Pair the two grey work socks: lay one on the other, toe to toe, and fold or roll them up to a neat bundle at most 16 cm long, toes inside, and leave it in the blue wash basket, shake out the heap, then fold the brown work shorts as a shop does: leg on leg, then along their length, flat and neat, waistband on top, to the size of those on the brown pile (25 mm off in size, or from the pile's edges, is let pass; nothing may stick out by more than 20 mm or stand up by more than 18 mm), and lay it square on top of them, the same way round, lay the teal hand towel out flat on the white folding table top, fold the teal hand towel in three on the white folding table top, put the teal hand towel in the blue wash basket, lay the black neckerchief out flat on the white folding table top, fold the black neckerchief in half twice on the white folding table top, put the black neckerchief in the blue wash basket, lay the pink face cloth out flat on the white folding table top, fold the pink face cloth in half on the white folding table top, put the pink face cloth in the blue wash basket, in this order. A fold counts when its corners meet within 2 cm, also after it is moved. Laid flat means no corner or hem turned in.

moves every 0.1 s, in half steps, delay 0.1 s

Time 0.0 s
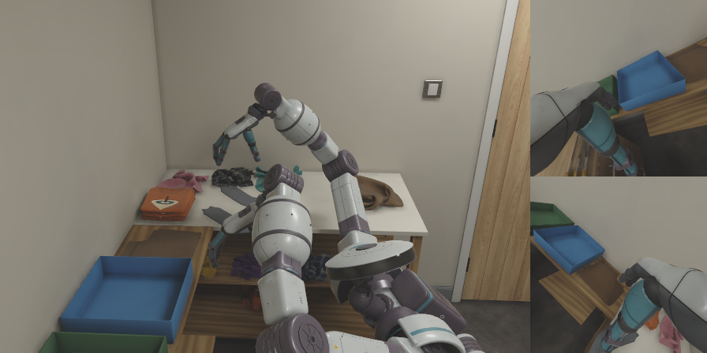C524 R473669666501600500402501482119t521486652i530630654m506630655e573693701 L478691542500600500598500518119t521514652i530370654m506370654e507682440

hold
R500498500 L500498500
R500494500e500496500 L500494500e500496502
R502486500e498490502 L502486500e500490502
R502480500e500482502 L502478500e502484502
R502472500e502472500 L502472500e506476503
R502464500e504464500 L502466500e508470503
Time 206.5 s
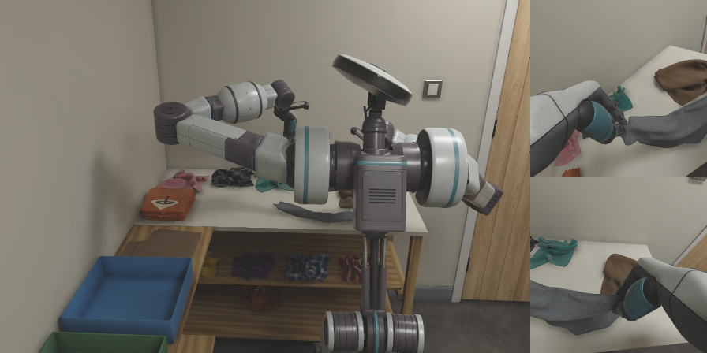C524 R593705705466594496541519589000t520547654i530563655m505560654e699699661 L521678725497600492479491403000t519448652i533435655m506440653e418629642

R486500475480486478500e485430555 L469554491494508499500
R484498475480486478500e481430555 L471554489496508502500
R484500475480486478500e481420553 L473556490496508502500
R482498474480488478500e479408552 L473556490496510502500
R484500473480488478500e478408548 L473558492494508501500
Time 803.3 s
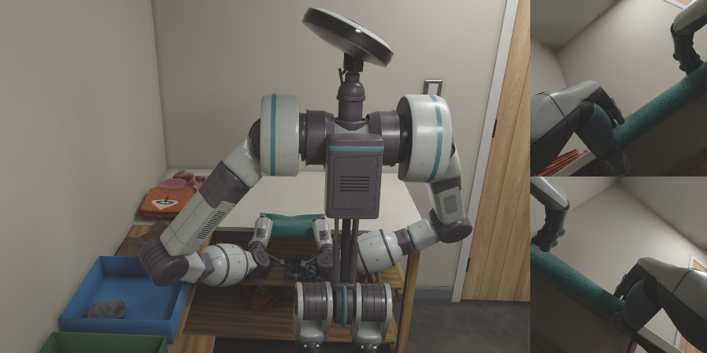C524 R553754684506542591495410542025t520527653i529572655m506572655e654708614 L499754688506545589490589455064t514513651i529429655m506428654e422703552

Lt504474504
Lt504478502
Lt503483500
Lt503485498
Lt502489498
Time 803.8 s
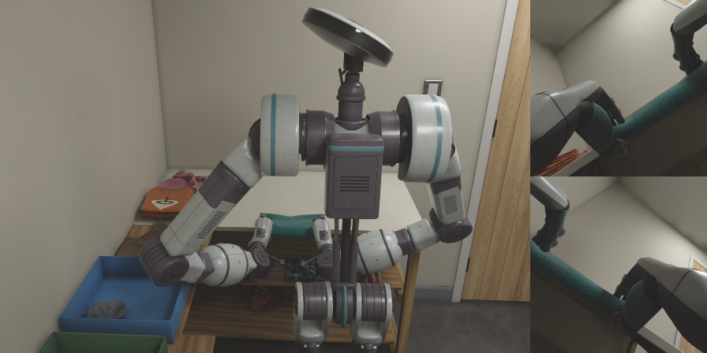C524 R553754684506542591495410542025t520527653i529572655m506572655e654708614 L499754688506545589490589455030t519479654i529429655m506428654e422703552

hold
hold
hold
R502502504498500502500 L500502502498500500500
R502500504494500501500 L500502502494500499500
R502500502490500501500 L500500502492500501500
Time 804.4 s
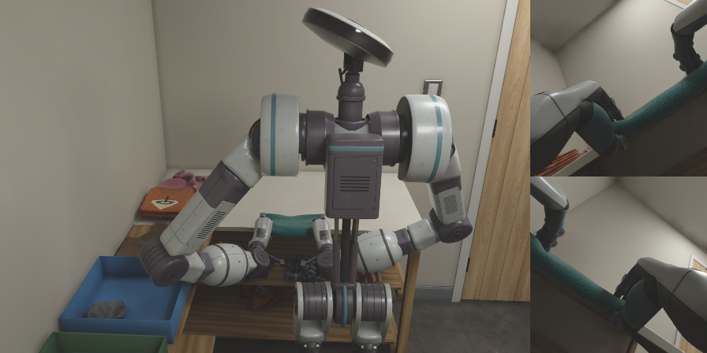C524 R553754684506544590496410544025t520527653i529572655m506572655e655707614 L499754688506547588490588454025t520473653i529428655m506428654e422703552

R502498502488500501500 L500498502490500501500
R502498502486500501500 L500498502488500501500
R502496502484500501500 L500498502486500501500
R502496502482500500500 L500498502484500501500
R502496502482500502500 L500496500484500501500
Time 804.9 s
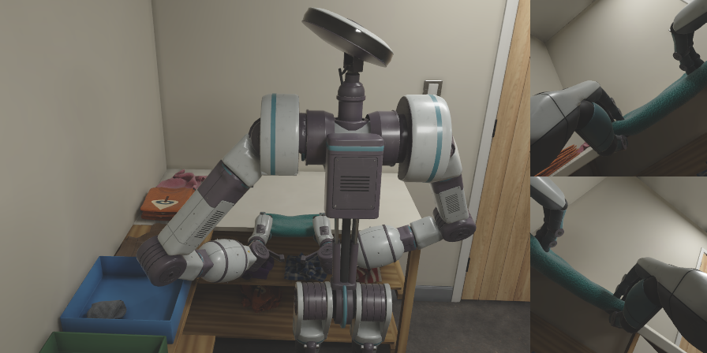C524 R553753684506555584497416555025t521527653i530573655m506573655e658706613 L499754688506556583489583445025t520473653i529428655m506428654e420701550

R502496502482500502500e511490507 L500496500484500501500
R502496502484500501500 L500496500484500501500
R500496502484500501500 L500498502484500503500
R500496502482500500500 L500496502484500503500
R500496502482500500500 L500496502484500501500
